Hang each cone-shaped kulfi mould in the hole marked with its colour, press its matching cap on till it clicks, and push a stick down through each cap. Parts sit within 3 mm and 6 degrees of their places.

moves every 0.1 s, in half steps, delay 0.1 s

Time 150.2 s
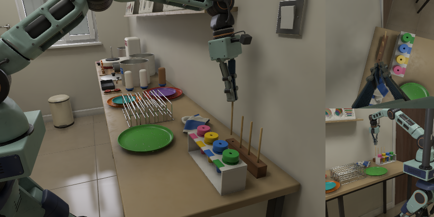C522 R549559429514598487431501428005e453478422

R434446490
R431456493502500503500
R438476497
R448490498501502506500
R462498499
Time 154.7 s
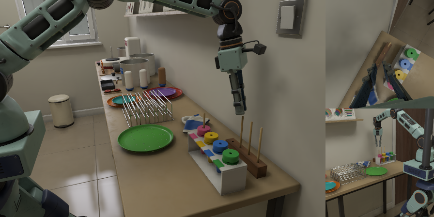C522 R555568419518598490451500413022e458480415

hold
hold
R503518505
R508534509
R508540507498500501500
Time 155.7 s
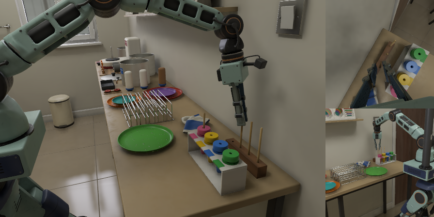C522 R558578420518598489451500413022e461486417

hold
R500500500500500500478
hold
hold
hold
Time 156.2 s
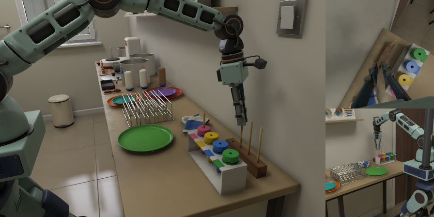C522 R558578420518598490451500413006e461486417

hold
hold
hold
hold
R500480500
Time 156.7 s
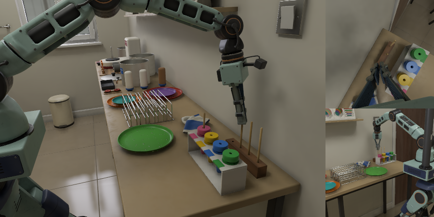C522 R558578420518598489451499413005e461486417

R500462500
R500448500
R498448501
R492448498
R480450493
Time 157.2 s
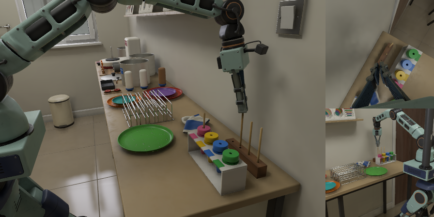C522 R557565420518598490451500413005e458481416

R461448488
R444442484
R433444481
R428454479501500502500
R436474481
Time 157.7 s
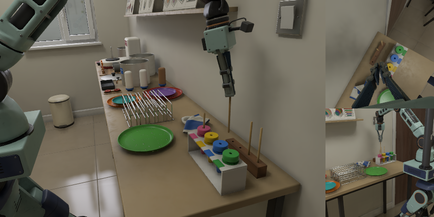C522 R541551416519598490452501412005e443464413

R447488484
R462498490
R476500495
hold
hold
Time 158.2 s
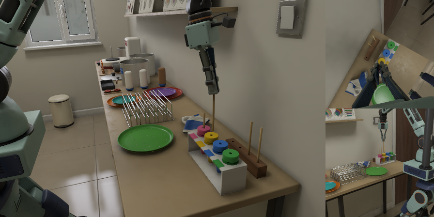C522 R532549414518598490452500413005e435458411

R500502500
hold
hold
hold
R497508499
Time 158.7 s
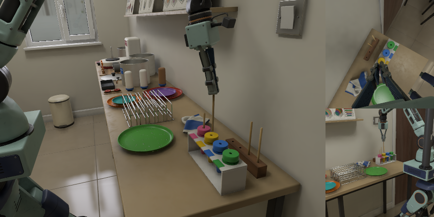C522 R532549414518598490451500413005e436458411

R493516500
R494520501
R498524501
R500538500
R502550499
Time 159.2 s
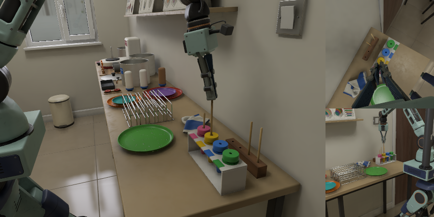C522 R531556414518598490451500413005e436459411

R500564500
R500572500
R500564500
R499554498
R500538500
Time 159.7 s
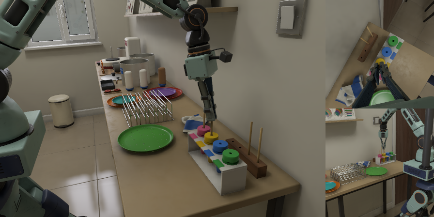C522 R531573414518598490452500413005e442463414

R500526500
R500510500
hold
hold
R500502500500500500516
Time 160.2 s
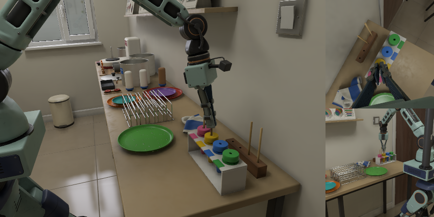C522 R532576414518598490452500413005e443464414

hold
hold
hold
hold
hold
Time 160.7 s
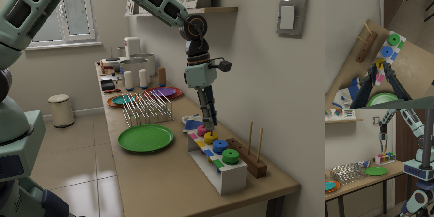C522 R531577414518598490452500413022e443464414

hold
R500484500
R498468501
R498452501
R506448499
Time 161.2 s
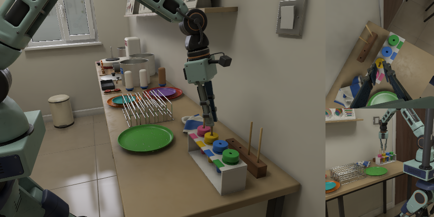C522 R531570414518598490452501412022e440462413

R537464492
R568484486
R586504485
R589512486
R575512489
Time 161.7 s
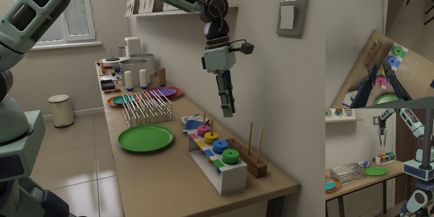C522 R549566410517598490451500413022e453472412

R560510493
R541508495
R523506496
R511502498
hold
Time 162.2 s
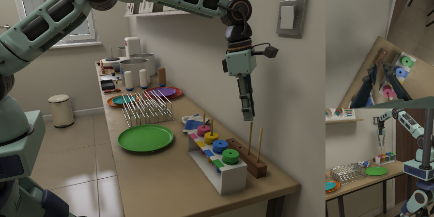C522 R559568409518598490452500413022e460482410

hold
hold
hold
R504516502
R506532503
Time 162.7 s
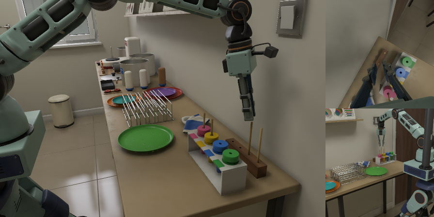C522 R559569409518598490452500413022e461482410

R508538502
R506532499
R503524498
R504518500
hold
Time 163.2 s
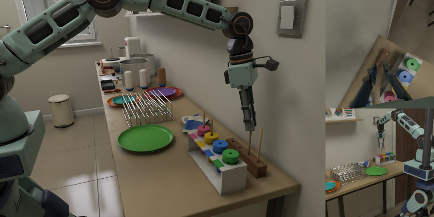C522 R561577409518598490452500413022e463486411

R500502500
hold
hold
R500500500500500500478
hold
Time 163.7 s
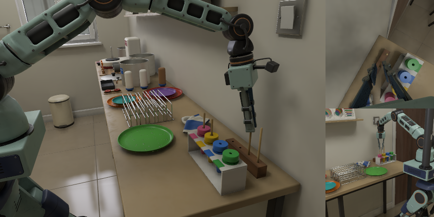C522 R561578409518598490452500413019e463486411

hold
hold
hold
hold
hold
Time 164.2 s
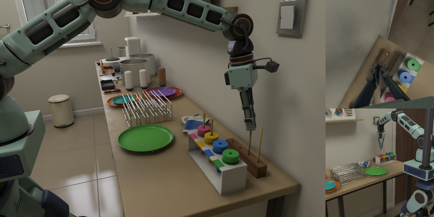C522 R561578409518598490452500413005e463486411

hold
R500482500
R500462500
R500448500
R499446498
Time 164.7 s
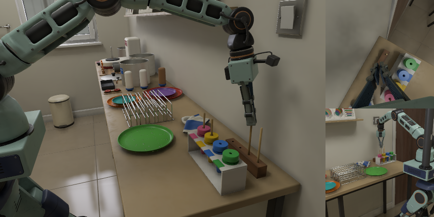C522 R560571409518598490452500413005e462484410

R491448496
R480452493
R462446487
R449442479
R437444474
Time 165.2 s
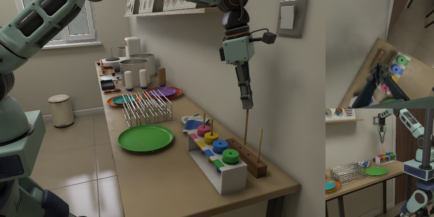C522 R553556406519598490452501413005e453472409

R431454473
R437474479
R449490483
R464500486
R478500490
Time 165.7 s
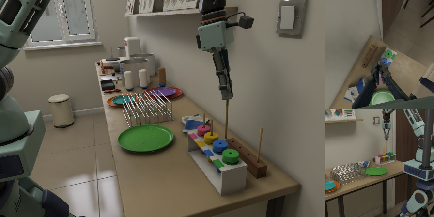C522 R538549401519598491452501413005e439459406

hold
R497500499
hold
hold
hold
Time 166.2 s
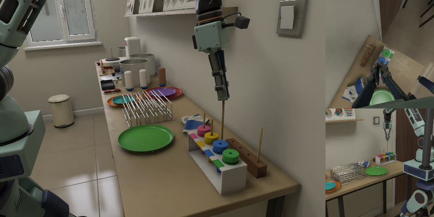C522 R536549400518598490451500413005e439459405

R497508499
R495518499
R495522499
R499524498
R500536500
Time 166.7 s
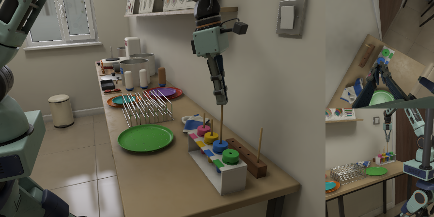C522 R535554400518598490451500413005e439459406

R500548500
R500562500
R500572500
R502570499
R500556500
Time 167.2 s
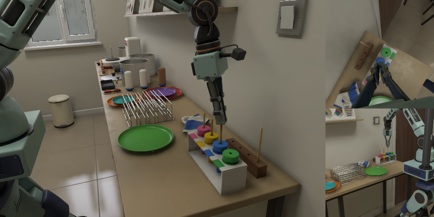C522 R536571400518598490451500413005e444463407

R500540500
R500526500
R500512500
hold
hold
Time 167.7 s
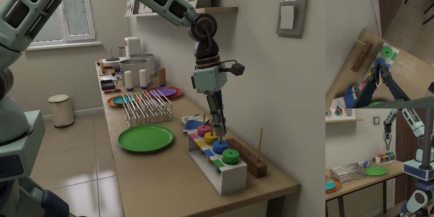C522 R536576400519598490452500413005e446465408

R500506500500500500516
hold
hold
hold
hold
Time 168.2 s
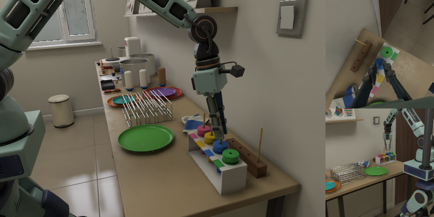C522 R536577400518598490452500413022e446465408

R500500500
hold
hold
R498484501
R498466501
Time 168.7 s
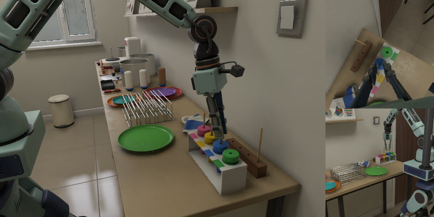C522 R535576400519598490452500413022e446465408

R500452500
R507450500
R534464499
R563484493
R584504493
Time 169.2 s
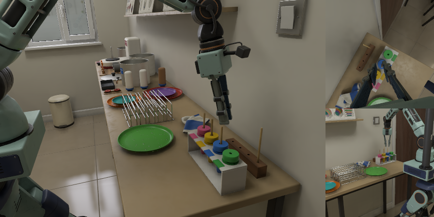C522 R542566399519598490451500413022e448466407

R587510494
R574512496
R558510496
R538508499
R524506498
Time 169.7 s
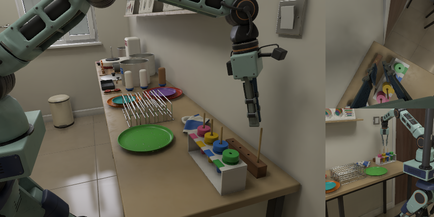C522 R560568398518598490451500413022e462482405

R512502500
hold
hold
hold
hold
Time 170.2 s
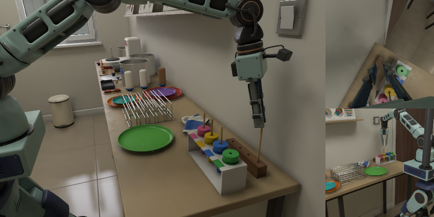C522 R562568398518598490452500413022e463483405

R502516503
R506530506
R507538505
R507534500
R505524497
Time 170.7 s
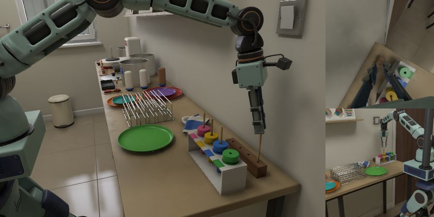C522 R563576399518598490452500413022e465487405

R503516498
R502508499500500500500
hold
hold
R500500500500500500478
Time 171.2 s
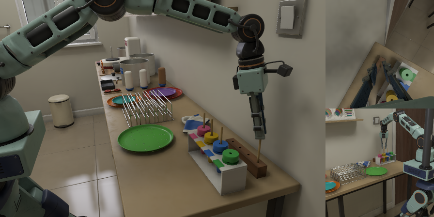C522 R564578398518598490452500413022e466488405

hold
hold
hold
hold
hold
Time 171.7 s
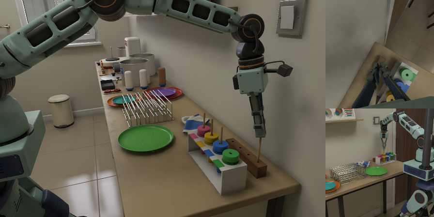C522 R564578399518598490452500413005e466488405

hold
hold
R500480500
R500460500
R500448500
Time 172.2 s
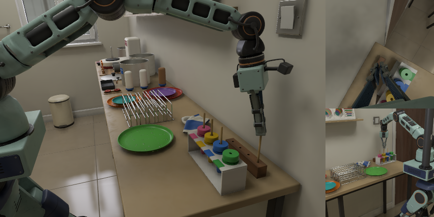C522 R564574398518598490452500413005e465487405

R499448498
R493448495
R480450489
R463448480
R448444474
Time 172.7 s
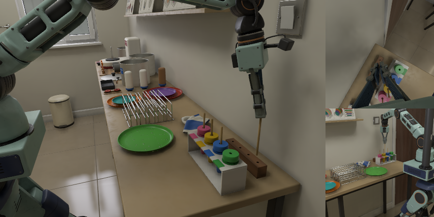C522 R559560396519598490452500413005e459478403

R438444469
R434452466498500501500
R440470468
R448488474
R465498483
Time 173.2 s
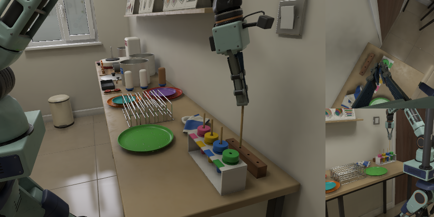C522 R543549388519598490452500413005e444462401

R481500490
R491502496
hold
hold
hold
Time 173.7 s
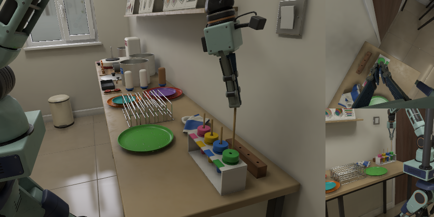C522 R540549387518598490451500413005e442460400

hold
R497508499
R493516500
R496520500
R498524501
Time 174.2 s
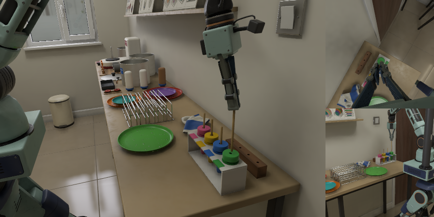C522 R539552387519598490451500413005e442460400

R500536500501500502500
R502550499
R502566499
R500572500
R500566500
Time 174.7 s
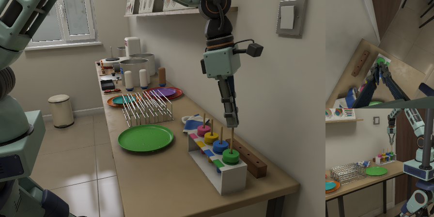C522 R539567387517598490452500413005e447464401

R500554500
R500538500
R500524500
R499512498
hold
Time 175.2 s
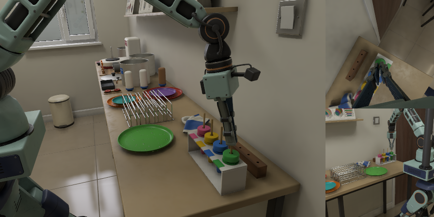C522 R539576387518598490452500413005e450467401

hold
R500502500500500500516
hold
hold
hold
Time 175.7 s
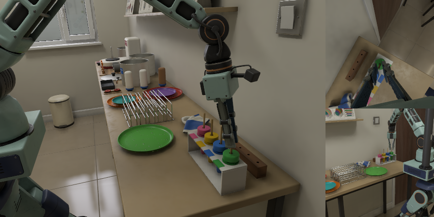C522 R539577387518598490452500413022e450467401

hold
hold
hold
R500478500500500500528
R500454500
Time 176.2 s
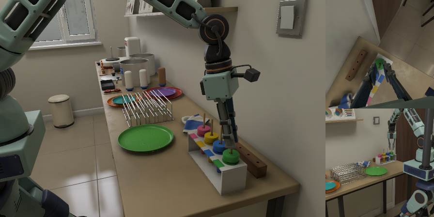C522 R539575387518598490452500413022e449466401

R495428503
R491416505
R488420507
R488434507
R491454505
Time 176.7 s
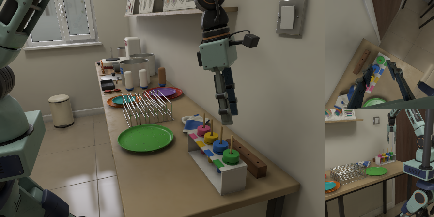C522 R537555388518598490452501413050e441459401

R495472503
hold
R500498500
R500500500
hold
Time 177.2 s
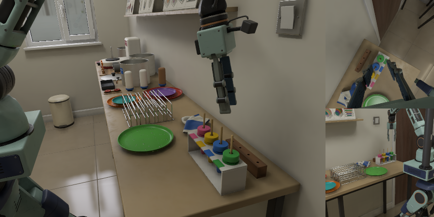C522 R536551388518598490451500413050e439458401

hold
hold
hold
hold
hold
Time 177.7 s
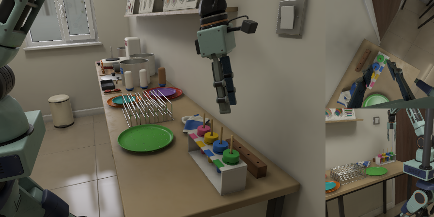C522 R536551388518598490451500413050e439458401

hold
hold
hold
hold
hold
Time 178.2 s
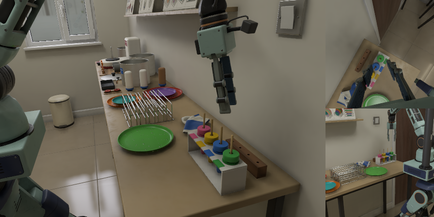C522 R536551388518598490451500413050e439458401

hold
hold
hold
hold
hold
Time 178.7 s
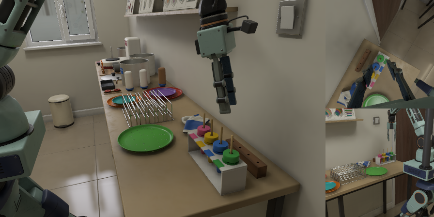C522 R536551388518598490451500413050e439458401

done
